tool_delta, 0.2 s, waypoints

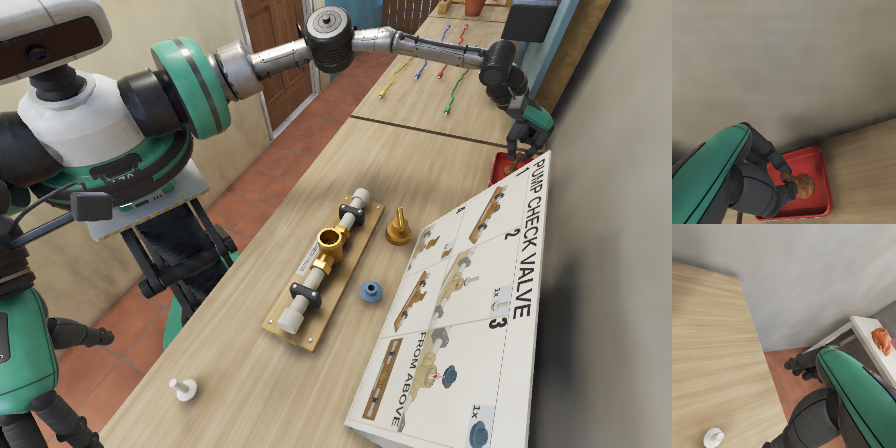R -277 349 76, 0 100 0, 32 0 -95, 96, tips 15 -12 123, 21 106 124, 4 106 125, -13 107 122, -28 104 102. L 388 445 562, 1 100 1, -99 1 10, 0, tips 15 -37 124, 16 -59 125, 6 -45 63, -10 -42 56, -22 -41 51. Base. Camera 1396, -4 76 65, 100 5 0

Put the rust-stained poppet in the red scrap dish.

R500500500 L490494517500500500501t500491497i501508497m500500500r500500500l500500500 B500500500
